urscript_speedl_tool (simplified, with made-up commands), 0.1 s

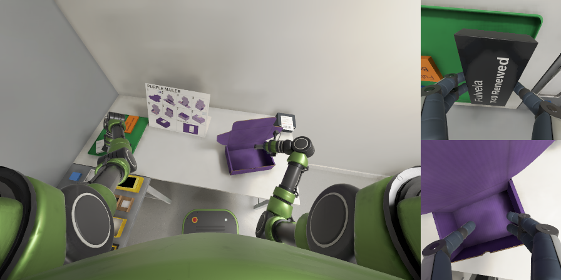R 292 752 373, -11 93 36, 98 16 -11, 54, tips 0 -36 145, 12 35 147, -12 35 147. L -595 841 439, -38 92 9, -20 1 -98, 74, tips 0 45 145, 12 -46 146, -12 -46 146. Base. Head 0 60. Camera 906, 0 87 50, 100 0 0

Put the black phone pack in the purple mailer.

right: speedl(in_tool([0.000, 0.000, 0.000, 0.00, 0.00, 0.00]), a=5)
right: rq_move(145)
right: set_thumb([0.000, 0.000, 0.000])
right: set_index([0.000, 0.000, 0.000])
right: set_middle([0.000, 0.000, 0.000])
left: speedl(in_tool([0.159, -0.032, -0.127, 0.22, 0.03, 0.59]), a=5)
left: rq_move(137)
left: set_thumb([0.000, 0.000, 0.000])
left: set_index([0.000, 0.000, 0.000])
left: set_middle([0.000, 0.000, 0.000])
set_base([0.000, 0.000, 0.00])
set_head([0.00, 0.00])
